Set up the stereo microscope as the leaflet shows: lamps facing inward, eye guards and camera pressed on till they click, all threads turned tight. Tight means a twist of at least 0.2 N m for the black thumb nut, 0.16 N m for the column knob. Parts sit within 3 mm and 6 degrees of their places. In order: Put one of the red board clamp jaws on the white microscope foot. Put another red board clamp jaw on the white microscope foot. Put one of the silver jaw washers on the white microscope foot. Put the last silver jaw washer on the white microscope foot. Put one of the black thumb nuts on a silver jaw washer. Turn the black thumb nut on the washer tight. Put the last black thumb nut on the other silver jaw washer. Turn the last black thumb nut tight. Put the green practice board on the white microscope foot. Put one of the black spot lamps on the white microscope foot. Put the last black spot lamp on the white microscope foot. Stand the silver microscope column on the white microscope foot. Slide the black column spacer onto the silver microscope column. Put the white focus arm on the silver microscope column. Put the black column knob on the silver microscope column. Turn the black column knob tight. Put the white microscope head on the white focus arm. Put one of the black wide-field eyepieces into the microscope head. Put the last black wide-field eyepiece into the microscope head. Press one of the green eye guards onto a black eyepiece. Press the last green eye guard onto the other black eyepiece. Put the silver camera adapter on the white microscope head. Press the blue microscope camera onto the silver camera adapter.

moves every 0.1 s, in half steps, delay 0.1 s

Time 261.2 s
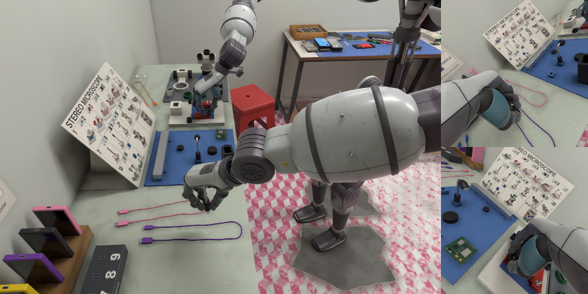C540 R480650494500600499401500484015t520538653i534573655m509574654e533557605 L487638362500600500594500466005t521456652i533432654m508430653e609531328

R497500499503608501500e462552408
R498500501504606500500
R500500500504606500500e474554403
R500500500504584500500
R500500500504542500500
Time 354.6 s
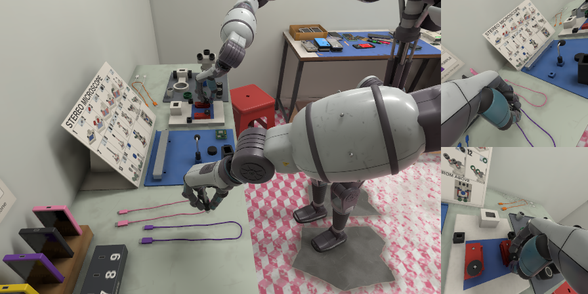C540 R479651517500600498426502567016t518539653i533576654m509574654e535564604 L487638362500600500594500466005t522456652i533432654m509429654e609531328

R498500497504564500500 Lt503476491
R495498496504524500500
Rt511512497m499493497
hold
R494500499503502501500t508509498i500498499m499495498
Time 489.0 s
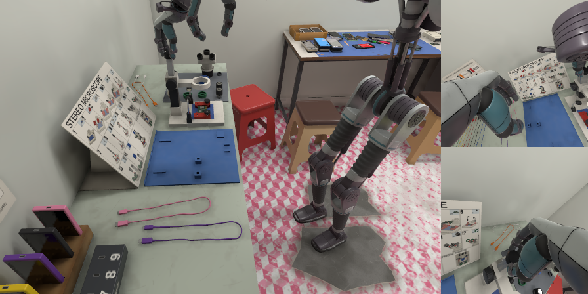C540 R445592504499600498452501588026t521533653i534580655m508580654e514517579 L491554441500600500594500533047t521476653i534408655m509408654e582487355

R501502497505610497500e470444382
R498498497503610498500e478442388
R499498498503610498500e486460404
R499498498502576499500
R497498499501532497500e496494472
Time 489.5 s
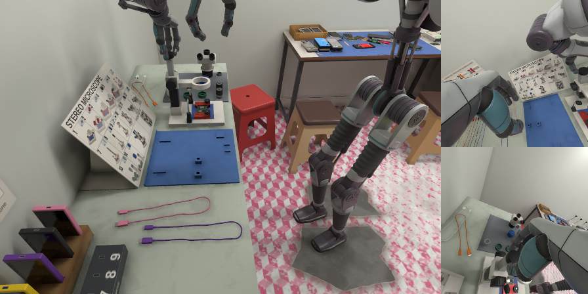C540 R446593504499600500538501593026t522533653i534580655m508579654e510507558 L491555441500600500594500533047t521476653i534408655m509408654e582487355

hold
hold
hold
hold
R500498500t501511497i498492497m500497499
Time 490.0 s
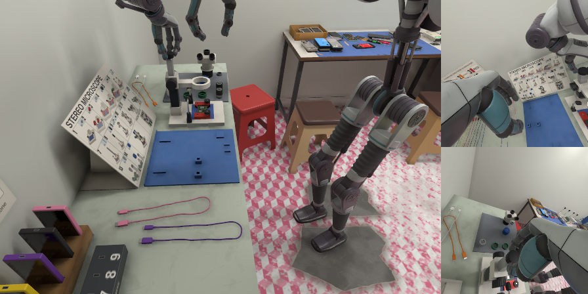C540 R445592504500600500543500590026t522533653i534580655m508579654e509506554 L491555441500600500594500533047t521476653i534408655m509408654e582488355

hold
hold
R500496500
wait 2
R502496499500506500500t501507499i499495499m500498500
R502496499500510500500t500501500i500499500m500499500
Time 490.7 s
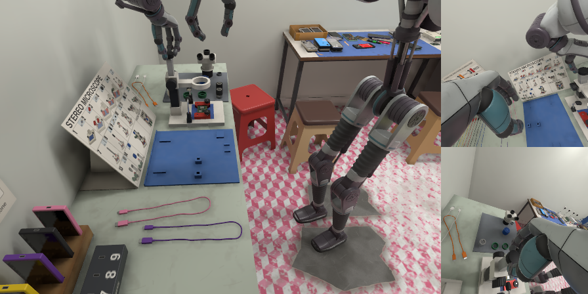C540 R445592504500600500545500589026t521533653i534580655m508580654e509506554 L491555442500600500594500533047t521476653i534408655m509408654e582488355

R502496499500508500500t500499500i500501500m500501500
R500498500500502500500
R500498500500486500500t501499500i500501500
R500500500500466500500m500501500
R500500500500434500500t500496500i500504500m500504500e510472531
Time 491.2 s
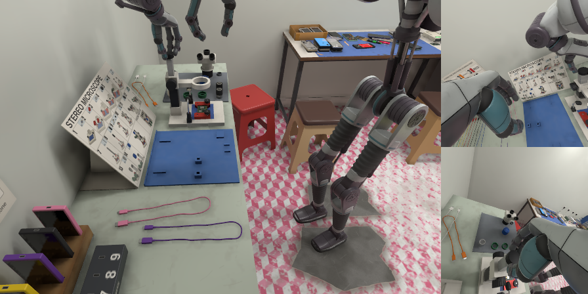C540 R445592504500600500541500591030t521531653i534582655m508581655e509506554 L491555441500600500594500533047t521476653i534408655m509408654e582488355

R500500500498404501500m500505499
R501500502499392503500t500498499e523460569
R504498502499390503500t501500500i500503500m500503500
R503500501500388500500
R501502502500388500500t500501501i500501500m501501501e536512612
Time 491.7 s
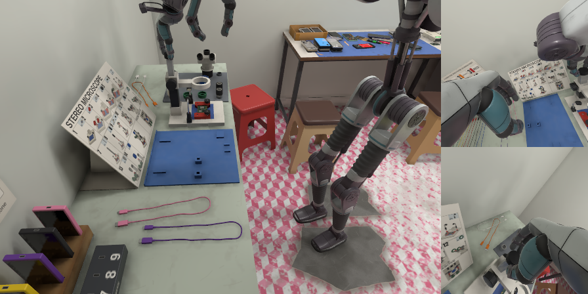C540 R445592504501600500446500584039t521528653i534587655m508587654e515498573 L491555441500600500594500533047t521476653i534408655m509408654e581488355

R501500502498388501500
R501500502496390500500e551516617
R501498502496392500500
R501498502496396500500e550516594
R501504502496408500500
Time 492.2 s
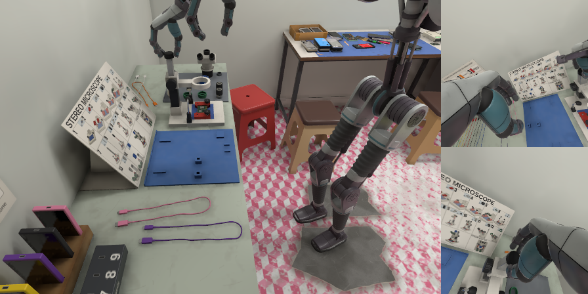C540 R445592504501600502400500510038t521529653i534587655m509588655e524501595 L491554442500600500594500533047t521476653i534408655m509408654e582487355

R500500500496422500500e533514555
R498498501496430500500
R498500501497434499500
R499502503497440499500e511512517
R498500501497444499500e507522515
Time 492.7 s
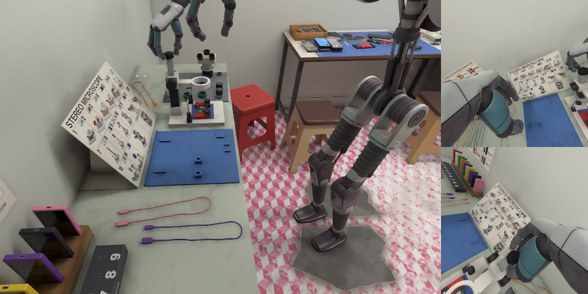C540 R446592504499600502420501440038t521529653i534587655m509588655e532505607 L491555441500600500594500533047t521476653i534408655m509408654e582488355

R498498501496446498500e502548515
R498504501496444498500e496572512
R497502499497442499500e493576504
R498500501499440498500e488574493
R498500501499438498500e483568480
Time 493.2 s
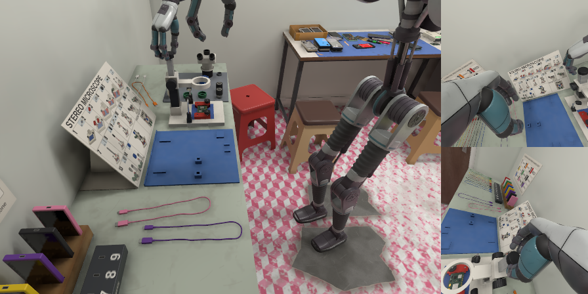C540 R445592504499600501456500410038t521529653i534587655m509588655e531517609 L491555442500600500594500533047t521476653i534408655m509408654e581488355

R501504502498430497500
R500502500501422497500
R499500498501412497500
R498502497501402497500e444518405
R499504498501392497500
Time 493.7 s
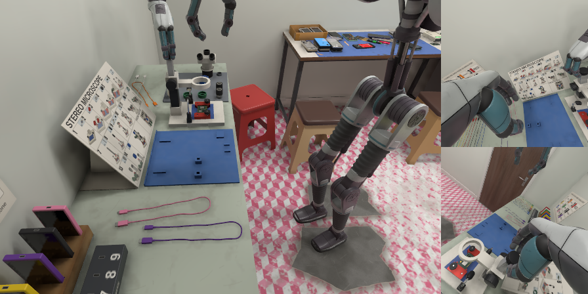C540 R445592505498600499526500403038t521529653i534587655m509588655e524529599 L491555442500600500594500533047t521476653i534408655m509408654e582488355

R501500497503388498500e444502375
R502500496503406498500
R500496496503448498500
hold
R502500503
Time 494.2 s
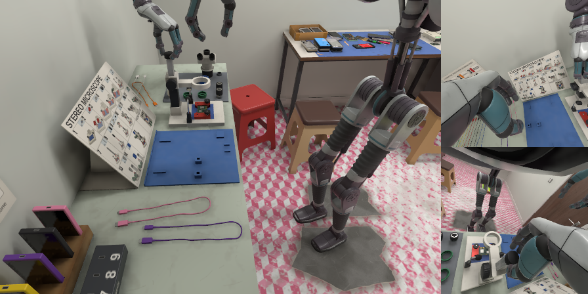C540 R445592504499600498584500446038t521529653i534587655m509588655e513531575 L491555441500600500594500533047t521476653i534408655m509408654e582487355

hold
R500502500502498499500t500503500i500495500m500496500
R499502498502492499500t500505500i500493500m500494500
R499500498502490499500t500505500i500493500m500494500
Rt500501500i499493500m500494500
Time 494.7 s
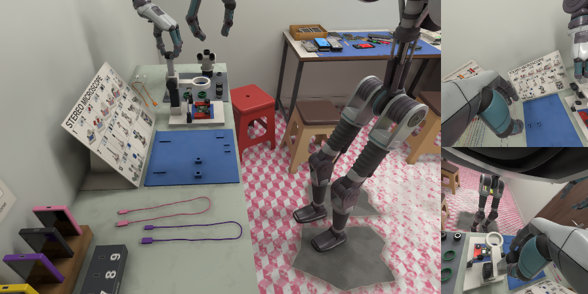C540 R445592504500600500586500449030t522532653i534582655m509583655e512531573 L491555442500600500594500533047t521476653i534408655m509408654e582488355

R500500500500498500500t500501499i499497499m500499499
Rt500506498i499496498m500498498
R498502501500506500500t501512497i499495498m500497498
R498500501500522500500t501514497i499494498m500495498e508494523
R500500500500546500500
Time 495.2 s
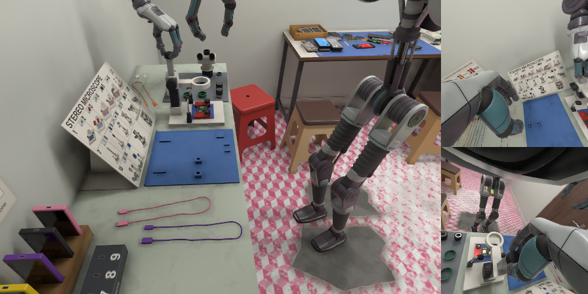C540 R445592504500600500585500447028t522533653i534580655m509581654e512531572 L491555442500600500594500533047t521476653i534408655m509408654e582488355

R501500502500578500500
R501500502500600500500e548498612
R500498504498608501500m499495499
R501498502497606502500e556484607
R500498500497594502500
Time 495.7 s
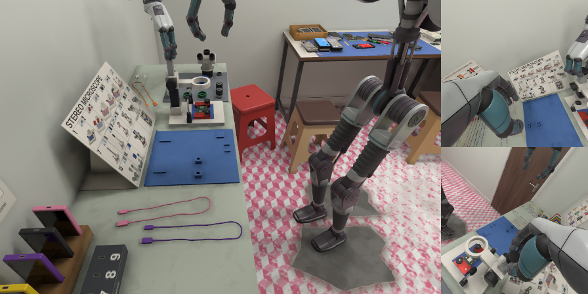C540 R445592504501600502523501403027t521533653i534580654m509581654e520530593 L491555442500600500594500533047t521476653i534408655m509408654e581488355

R502498499497584502500
R502500499497578502500e537476555
R500498500498570504500
R500498500498564504500
R500498500499562503500
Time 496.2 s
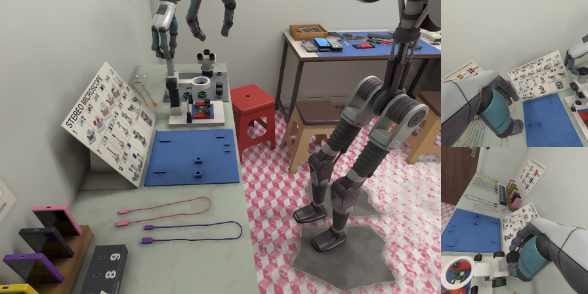C540 R445592504501600501453501412027t521533653i534580654m509581654e530524609 L491555441500600500594500533047t521476653i534408655m509408654e581488355

R502500499498562501500
R502500499500562500500
R500498500501562502500
R499498498501564502500
R499498498501570502500
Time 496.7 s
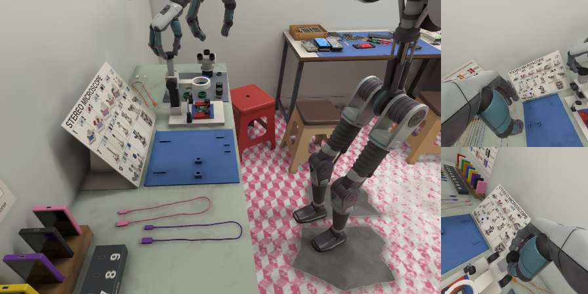C540 R445592504501600499410500457027t521533653i534580654m509581654e532521611 L491555442500600500594500533047t521476653i534408655m509408654e581488355

R500498500501576502500e476494466
R499498498503584501500
R499498498503598501500e452490429
R501500497503608501500
R499498498504612500500e443496399
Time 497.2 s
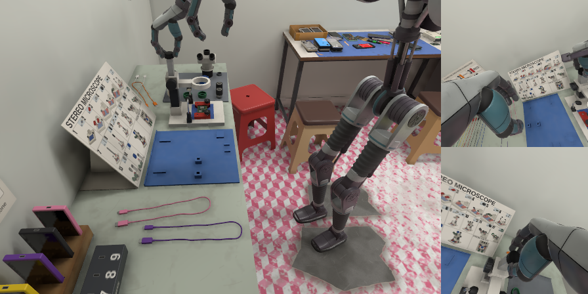C540 R445592504500600498404501527026t519534653i534580654m509581654e526520602 L491555442500600500594500533047t521476653i534408655m509408654e581488355

R499498498504612500500
R500498500505612497500t507511498i499494499e451506389
R502500499505612497500e457482385
R499500498505612497500t511511498e465448382
R501500497505614497500e473430384
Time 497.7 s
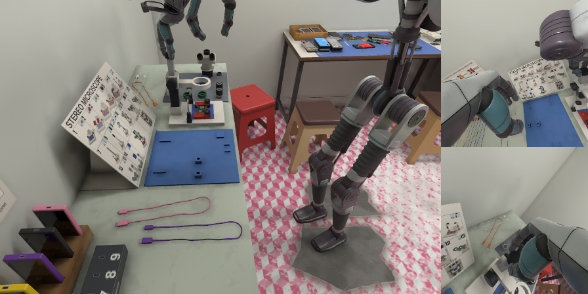C540 R445593504499600498472502596026t519533653i534577654m509582655e513519577 L491555442500600500594500533047t521476653i534408655m509408654e581488355

R502500499503614498500i499498499m500493497e482434390
R503496498503592498500t501510498i499499500m500490497e490450414
R502492499502550499500
hold
hold
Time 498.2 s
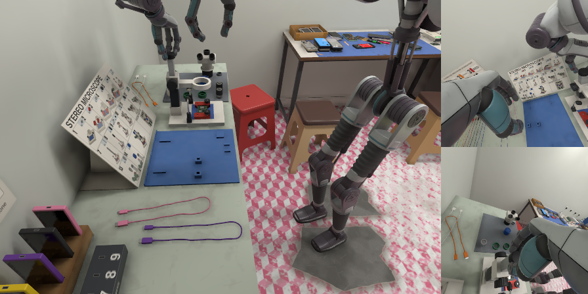C540 R445593504499600500543500590025t520534653i533576654m510584655e509506554 L491555441500600500594500533047t521476653i534408655m509408654e581488355

Rt505512498
R503496498499504498500t503507499i500499500m499494498
R503496498499508498500t500501500i500501500m500499500
R503498498499510498500t500499500m500501500
Ri500501500
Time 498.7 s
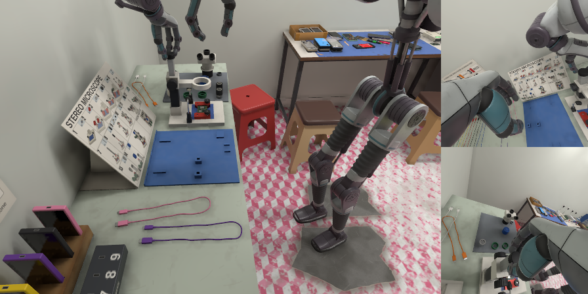C540 R445592504500600499547501588028t520532653i534577654m510585656e509507554 L491555442500600500594500533047t521476653i534408655m509408654e581488355

R502498499500496500500i500501500m500501500
R502498499500480500500t500499500i500501500e504486502
R502498499500452500500t500496499i500505499m500505499
R500498500500420500500t501494500i500510500m499503499
R501502502500398500500t501497500i500511500m499501499e517464556
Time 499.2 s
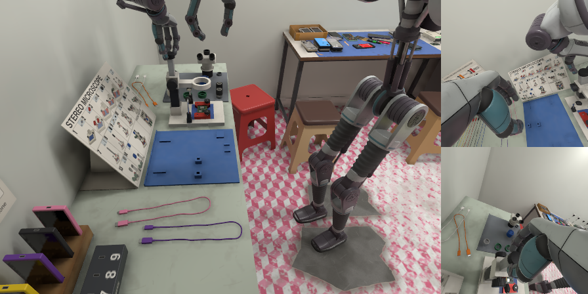C540 R445592504500600499525501597034t520530653i534581654m510588655e510504555 L491555441500600500594500533047t521476653i534408655m509408654e582487355

R501500502500390500500t501500500i500506500
R501498502501408502500i500501500e524470568
R501498502499450503500i500498500
R502498499
hold
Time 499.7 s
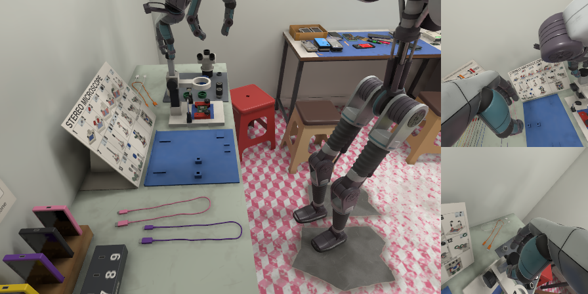C540 R445592504500600500456500590039t521528653i534587654m509588655e514497569 L491554442500600500594500533047t521476653i534408655m509408654e582487355

hold
hold
hold
R500498504
hold
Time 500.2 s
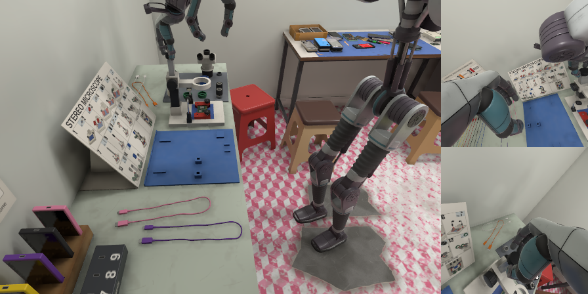C540 R445592504500600500456500590039t521528653i534587654m509588655e515497569 L491555441500600500594500533047t521476653i534408655m509408654e582488355

hold
hold
R503502498500494500500t500499500i500498500m500496499
R508502497499490503500i500496500m500494499
R507500500499492503500m500495500
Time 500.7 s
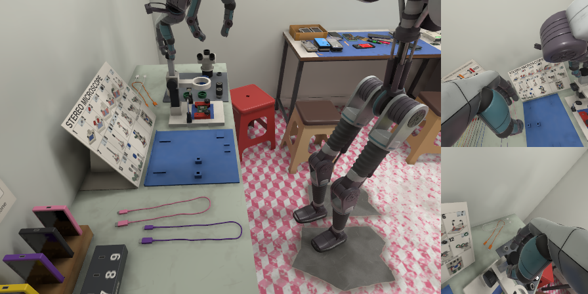C540 R446592504500600500453500588038t521528653i534586654m509586654e515497570 L491555441500600500594500533047t521476653i534408655m509408654e582488355

Ri500496500m500496500
Ri500497500m500501500
Ri500496500
Ri500496500
Rt501507499i499499499m500496499
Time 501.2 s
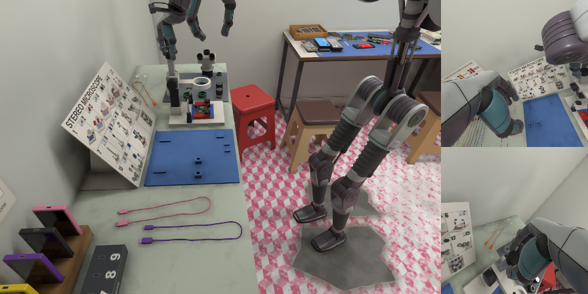C540 R446592504499600500451500587035t521527653i534580654m509584654e515497572 L491555441500600500594500533047t521476653i534408655m509408654e582488355

Rt502517497i499495498m499491497
Rt503527493i498490496m499486495
R500500500500506500500i499489497
R500498500500512500500t501518495i499490498m500489497
R500498500500522500500t502521494i499489497m500488496
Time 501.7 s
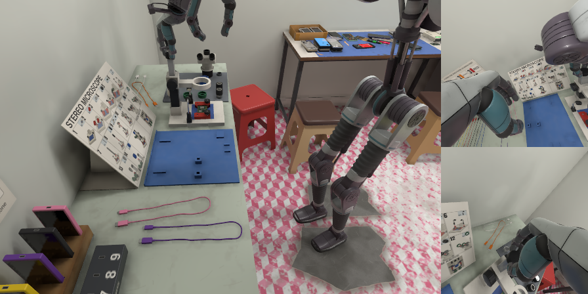C540 R446593504499600500455499589026t521534652i534579654m509581654e515497571 L491555441500600500594500533047t521476653i534408655m509408654e582488355

R500498500500530500500t503524493i498488497m500486496e492504477
R500498500500536500500t504526492m499486495
R502498499500536500500t506526492
R503498501499536498500t508526492m499485494e492508477
R503498501499534498500
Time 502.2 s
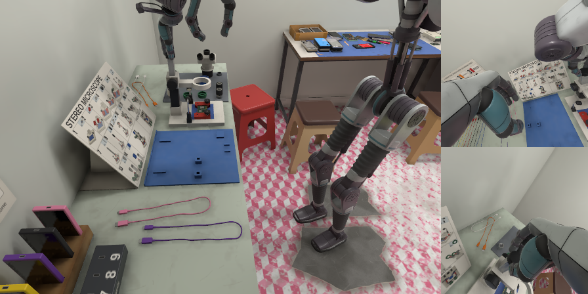C540 R446593504498600500483500599024t517534652i534577654m509581654e513499564 L490555441500600500594500533047t521476653i534408655m509408654e581488355

R504498500500522500500
R504498500t512526492
hold
R506498501499502498500
R504498500499504498500t514526492
R504500500499512498500
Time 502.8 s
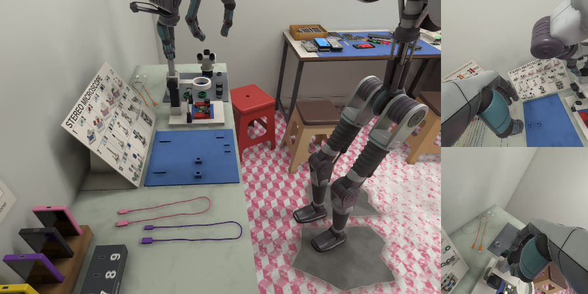C540 R446593504498600500491500600024t515534652i534576654m510581654e512500562 L491555441500600500594500533047t521476653i534408655m509408654e582488355

R504500500500518500500
R504500500500524500500t516526492m498484493
R504500500499526498500
R506500501499518498500t518526492i497490496
hold
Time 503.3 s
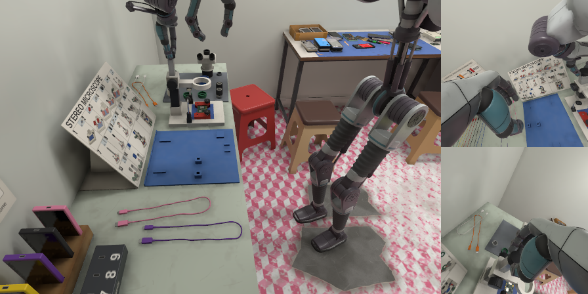C540 R446593504499600500506500600024t514535652i535577654m509581654e511502560 L490555441500600500594500533047t521476653i534408655m509408654e581488355

R503498501
Rt517526492i496487496m499487495
hold
Rt513520495i497489497m500490497
Rt504507499i500496499m500497499
R502496499t499500500i501500500m500501500
Rt500499500e501494494
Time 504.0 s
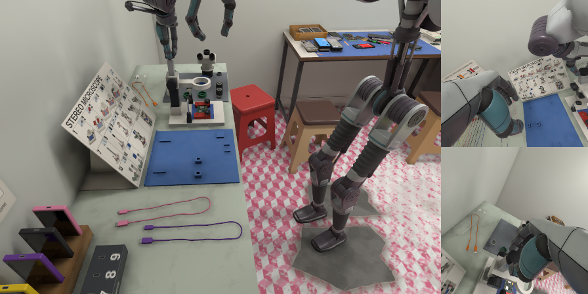C540 R446593504499600500508500600026t517533652i535579654m508580654e511502560 L491555442500600500594500533047t521476653i534408655m509408654e582488355

R500498500i500501500m500501500
Rt501500500m500501500
Rt501498499i500503499m500503499
Rt502494500i499508500m500507500
Rt504492501i499510500
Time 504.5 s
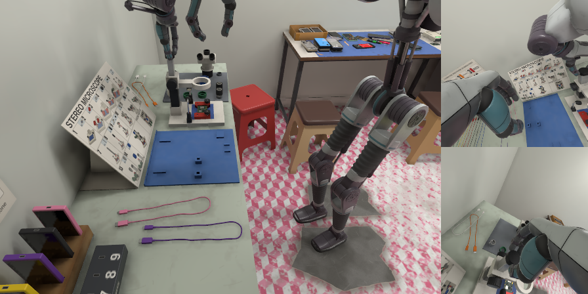C540 R446592504499600500509500600031t517531652i535582654m508583653e511501559 L491555441500600500594500533047t521476653i534408655m509408654e582488355

Rt504496501i499506500m501505501
Ri499502500
R500496500
R500484500
R500472500500498500500
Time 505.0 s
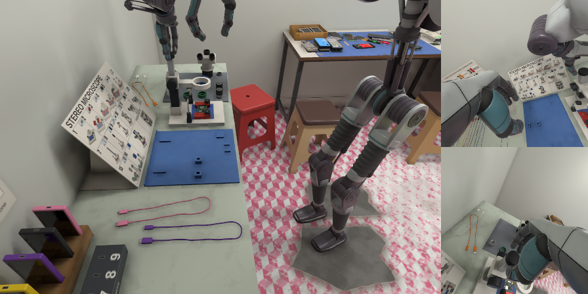C540 R446592504499600500509500600043t521526653i534590654m509589654e511501560 L491555441500600500594500533047t521476653i534408655m509408654e582488355

R500464500
R501468502500498500500
R502480499
hold
R499500498
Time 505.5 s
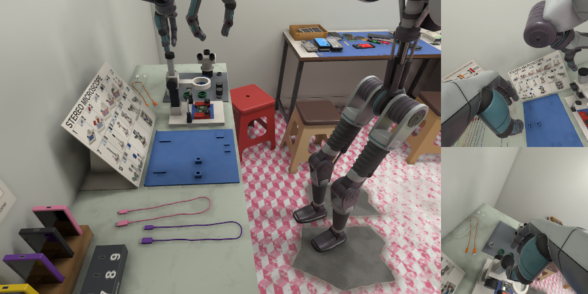C540 R446585504499600500507500600043t521526653i534590654m509589654e512498561 L491555442500600500594500533047t521476653i534408655m509408654e582487355

hold
hold
hold
R500480500
R500464500e506476501
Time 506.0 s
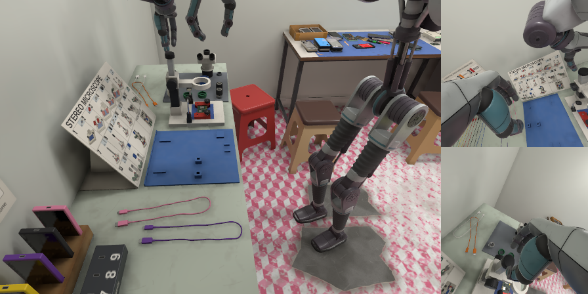C540 R446584504499600500507500600043t521526653i534590654m509589654e512498561 L491555442500600500594500533047t521476653i534408655m509408654e582488355

R500468500
hold
hold
hold
hold
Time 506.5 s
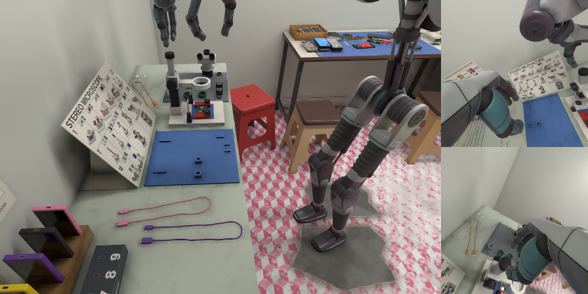C540 R446579504499600500507500600043t521526653i534590654m509589654e513495561 L491555441500600500594500533047t521476653i534408655m509408654e581488355

hold
hold
R502502499
hold
hold
hold
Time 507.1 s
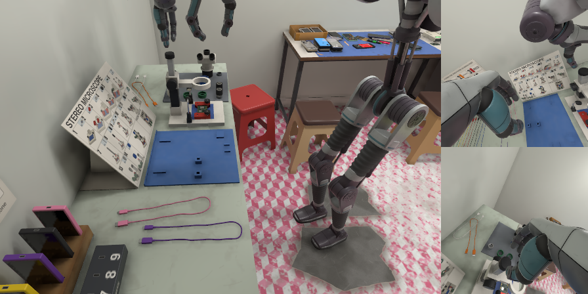C540 R446580504499600500507500600043t521526653i534590654m509589654e513495561 L491555441500600500594500533047t521476653i534408655m509408654e581488355

B499500499
B495497490
B488491474
B479486456
R504498517 B472482443
R506498517498500501500 B468480436
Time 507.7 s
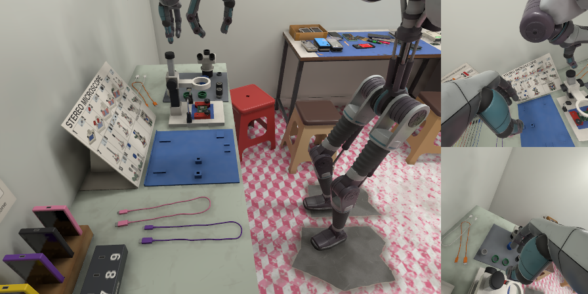C540 R451580520499600501514499599043t521526653i534590654m509589654e521495574 L490555455500600501596499526047t521476653i534408655m509408654e576488364

B469480437
B474483446
B481488461
R493500485 L492504484502500499500 B490494479
hold
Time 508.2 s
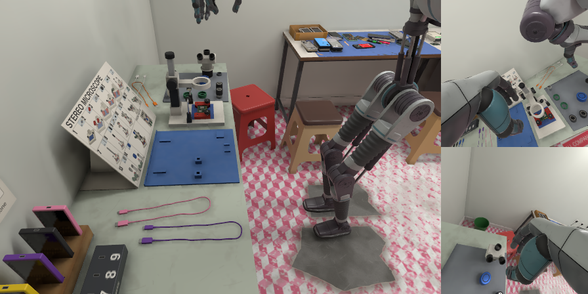C540 R475580577498600499534501594043t521526653i534590654m509589654e554495612 L501554505500600499600500506047t521476653i534408655m509408654e563488395

hold
hold
hold
hold
hold
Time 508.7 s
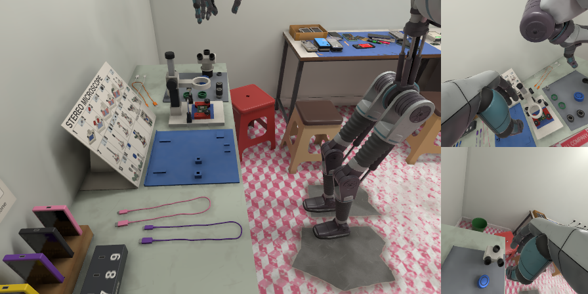C540 R475580577499600501535500594043t521526653i534590654m509589654e555495613 L499555504501600500600499505047t521476653i534408655m509408654e563488396

hold
L498504497
hold
hold
R502498506500490500500t500498500i500502500m500503500 L490506478500510500500
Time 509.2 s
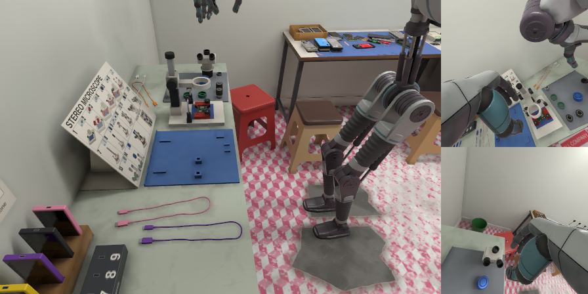C540 R475580577499600500535500594043t521526653i534590654m509589654e555495613 L500555505500600500600500505047t521476653i534408655m509408654e563488396

R503498512500480500500t500494500i500506500m500506500 L482514452500520500500
R501508516500472500500t500491500i500509500m500509500 L471534426500528500500
R500520514500466500500t501489500i500510500m500510500 L464550414503534501500e541550419
R500528519500464500500t501489500i500511500m500511500 L461562409503536501500e544554420
R500526519500464500500t500489500i500511500m500511500 L462564410502536499500e544554427
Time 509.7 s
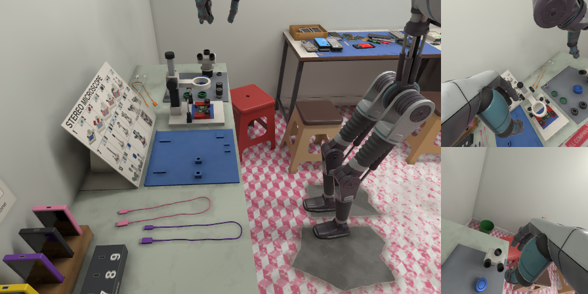C540 R476582581499600500516500599061t521517653i534599654m509599655e558495618 L495561492500600499599500486047t521476653i534408655m509408654e569496383

R501530521500464500500t500489500i500511500m500511500 L464568414500536500500e540556436
R500526522498462501500t500489500i500511500m500511500 L463566417501536502500e538552445
R501528521498462501500t500489500i500511500m500511500 L465568416501536502500e535550454
R502530518498464501500t500490500i500509500m500509500e524520542 L465572416502536499500e528550463
R500528514500464500500m500506500e527534547 L465570416502536499500e522550472
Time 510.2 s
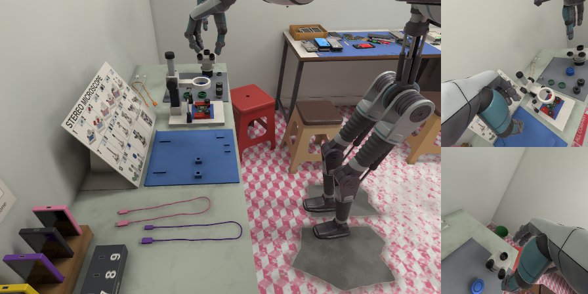C540 R476590586499600500479500598100t521498653i534619655m509618655e565497630 L484581467500600499587500451047t521476653i534408655m509408654e580512365

R499532517500464500500 L463574417502536499500e515554479
R499532517498462501500 L463572419501536502500e510556486
R502530518498462501500e532528543 L467574422500536500500
R502528518499464503500e535540547 L473566432500532500500
R502532518498464501500e532538543 L477560446500528500500
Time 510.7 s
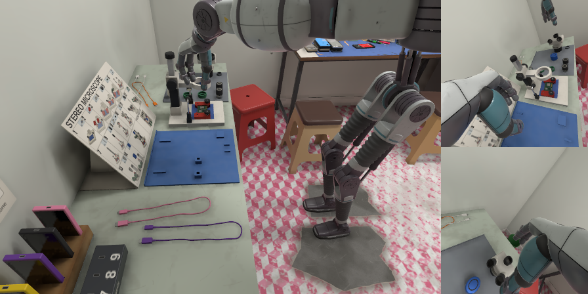C540 R476598591500600500447500585108t521493653i534622655m509622655e572506641 L475599446501600500566500425047t521476653i534408655m509408654e582526362

R500532519498464501500e531528537 L484548463498520501500
R499532517498464501500e534516535 L488536474498514501500
R501530516498462501500 L493522485500510500500
R502530515498462501500 L497514492500506500500
R502532515498464501500e533530533
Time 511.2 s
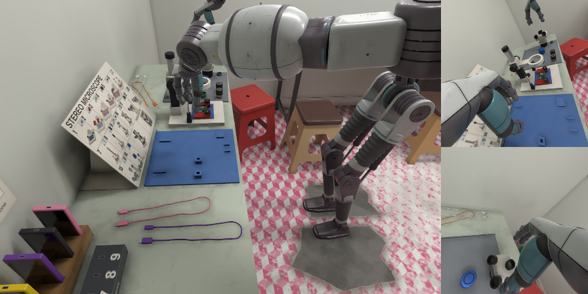C540 R475605594500600500423500564108t521493653i534622655m509622655e579510648 L471609438501600501554500416047t521476653i534408655m509408654e581533364

R501532516498464501500e532540532
R501534516498464501500
R498532515498464501500
R500532514498462501500
R500532512498464501500
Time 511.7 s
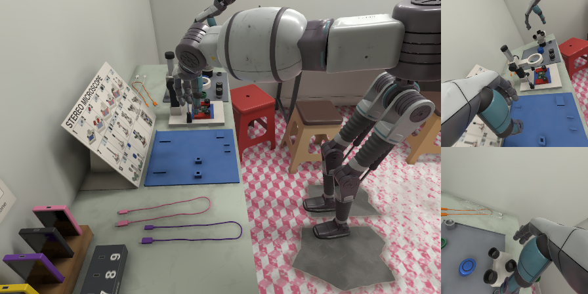C540 R476614598500600500406500535108t521493653i534622655m509622655e586517655 L471610438500600500554500416047t521476653i534408655m509408654e581534364

R500528512498468501500
R501524509498472501500
R500518507498480501500
R499514503500486500500
R500510500499492498500
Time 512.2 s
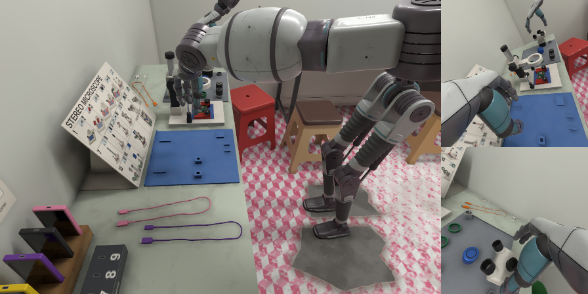C540 R476621601499600500400499506108t521493653i534622655m509622655e591520658 L472610438501600500554500416047t521476653i534408655m509408654e581534364

R500506500499496498500e499494498
R500502500500498500500
hold
hold
hold
